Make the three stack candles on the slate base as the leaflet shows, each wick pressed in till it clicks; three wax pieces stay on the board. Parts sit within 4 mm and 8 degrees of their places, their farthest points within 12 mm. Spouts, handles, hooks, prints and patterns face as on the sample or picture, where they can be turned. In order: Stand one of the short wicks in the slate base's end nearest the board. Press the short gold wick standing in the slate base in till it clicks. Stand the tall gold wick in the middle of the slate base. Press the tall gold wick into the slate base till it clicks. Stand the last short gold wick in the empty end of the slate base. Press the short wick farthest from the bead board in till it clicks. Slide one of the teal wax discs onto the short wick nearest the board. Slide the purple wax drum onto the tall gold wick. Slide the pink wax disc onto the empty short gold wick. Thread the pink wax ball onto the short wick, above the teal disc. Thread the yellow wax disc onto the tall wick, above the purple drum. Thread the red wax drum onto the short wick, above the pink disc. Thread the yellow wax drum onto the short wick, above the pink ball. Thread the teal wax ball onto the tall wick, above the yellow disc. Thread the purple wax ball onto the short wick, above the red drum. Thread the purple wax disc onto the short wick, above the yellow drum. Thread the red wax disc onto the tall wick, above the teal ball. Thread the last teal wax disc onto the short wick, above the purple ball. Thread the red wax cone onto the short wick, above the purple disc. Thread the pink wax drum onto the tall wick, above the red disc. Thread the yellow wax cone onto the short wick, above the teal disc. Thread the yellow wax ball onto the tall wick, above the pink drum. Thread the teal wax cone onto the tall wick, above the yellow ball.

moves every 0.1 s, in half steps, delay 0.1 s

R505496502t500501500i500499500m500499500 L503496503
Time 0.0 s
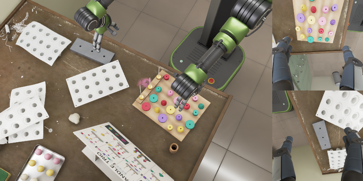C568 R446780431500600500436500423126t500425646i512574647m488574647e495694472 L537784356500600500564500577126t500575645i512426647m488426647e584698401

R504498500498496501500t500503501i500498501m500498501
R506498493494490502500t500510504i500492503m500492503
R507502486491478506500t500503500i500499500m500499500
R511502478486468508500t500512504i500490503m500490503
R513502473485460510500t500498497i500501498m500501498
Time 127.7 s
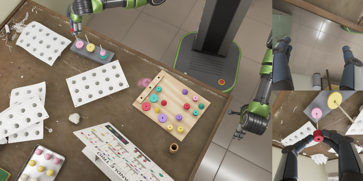C568 R398797457469593483545499411019t500482645i512518646m488519646e505756478 L599817333500600500529500596126t500575645i512426647m488426647e625731392

hold
hold
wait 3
R504496500
hold
hold
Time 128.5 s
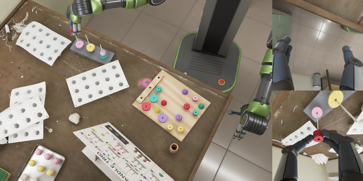C568 R398797456468593484545500411019t500482645i512518646m488519646e505756478 L599817333500600500529500596126t500575645i512426647m488426647e625731392

hold
hold
R505506502499500498500
R506514504497500497500
R506522504
R503526503
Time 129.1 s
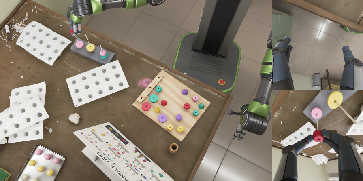C568 R399799457469594483545498411019t500482645i512518646m488519646e505756478 L599817333500600500529500596126t500575645i512426647m488426647e625731392

R503534501
R503544501t500507498m500492497
R503564503
R503582503
R503594503
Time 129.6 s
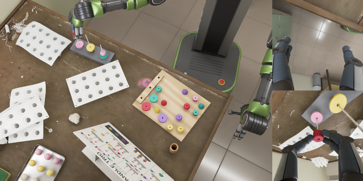C568 R399809457469594482545498411019t500481645i512517646m488519646e506756478 L599817333500600500529500596126t500575645i512426647m488426647e625731392

R503594501500500500500
R503576501
R503554501t500505499i500496499m500495499
R503530501t500502500i500499500m500498500
Rt500499500i500501500m500501500
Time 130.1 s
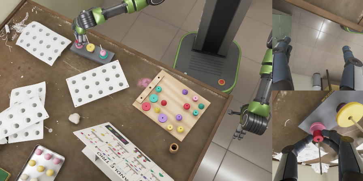C568 R399824457470594483545498411020t500481645i512518646m488519646e505755478 L599817333500600500529500596126t500575645i512426647m488426647e625731392

Rt500498500i500502500m500502500
Rt500497500i500503500m500503500
R503498501i500503500
hold
Rt500498500i500502500
Ri500502500
hold
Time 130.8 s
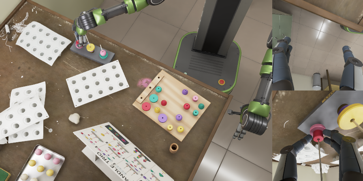C568 R399825457469594483545498411029t500476646i512523646m488522647e504755478 L599817333500600500529500596126t500575645i512426647m488426647e625731392

Rm500501500
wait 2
R500476500
R496454495499496498500
R485422478497488497500
R480404456496476495500
R491402428496464495500
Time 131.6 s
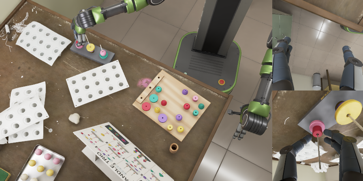C568 R397817455471594481548497412030t500476646i512523646m488523647e503755477 L599817333500600500529500596126t500575645i512426647m488426647e625731392

R516416405497456497500
R547440391497454499500
R570466386498454501500
R588486385499454503500
R596498386499454503500
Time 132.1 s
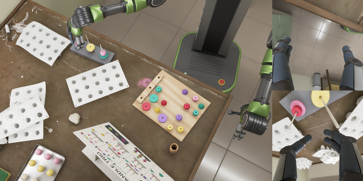C568 R403804435479594472571495430030t500476646i512523646m488523647e508756474 L599817333500600500529500596126t500575645i512426647m488426647e625731392

R599504387500456504500
R601506386499456503500
R601508386499456503500
R601508386497456503500t500499500
R601508386497456503500
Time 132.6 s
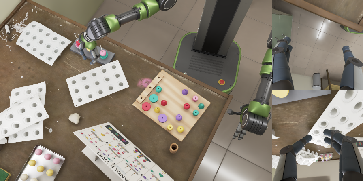C568 R423805413487593467589497454030t500476646i512523646m488523647e518760472 L599817333500600500529500596126t500575645i512426647m488426647e625731392

R601508386498456505500
R601508386500458504500
R603508386499458503500
R604510389499458503500
R608512392499456503500
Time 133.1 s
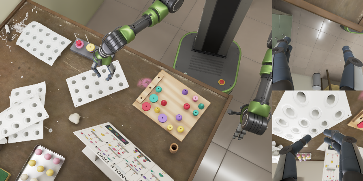C568 R443807390494593464598499482031t500475646i512523646m488523647e525761468 L599817333500600500529500596126t500575645i512426647m488426647e625731392

R609516396500458504500
R612520399500458504500
R614522403500460504500
R617526406500460504500
R619526409500460504500
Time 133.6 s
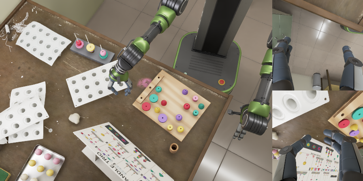C568 R465812369502593464599502511031t500475646i512523646m488523647e529760464 L599817333500600500529500596126t500575645i512426647m488426647e625731392

R620530413500460504500
R620530413500460504500
R623530414500460504500
R623528414501462502500
R624528416500462500500
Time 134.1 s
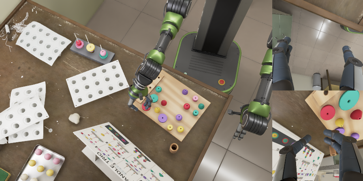C568 R489818352508594466593505537031t500475646i512523646m488523647e533759456 L599817333500600500529500596126t500575645i512426647m488426647e625731392

R624526422501462497500
R622522427502464495500
R604514443503470492500
R583508460503476490500
R551502477
